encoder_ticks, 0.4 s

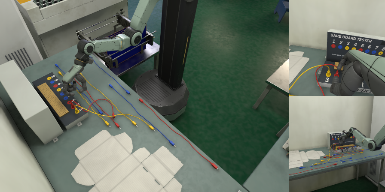R joints -4 31 82 11 -66 24, 804 126 883, 14 43 -89, 98 -21 5, 13, tips 22 34 128, 23 79 130, 8 53 89, -13 48 79. Torso joints 595. Base. Camera 999 916 1761, -41 -48 -78, -76 66 0
2007,2396,2976,2173,1294,2323,13,22,34,128,23,79,130,8,53,89,-13,48,79,595,0,0,2048

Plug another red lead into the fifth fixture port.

1842,2361,3153,1892,1069,2319,13,22,34,128,23,80,130,8,53,89,-14,49,80,595,0,0,2048
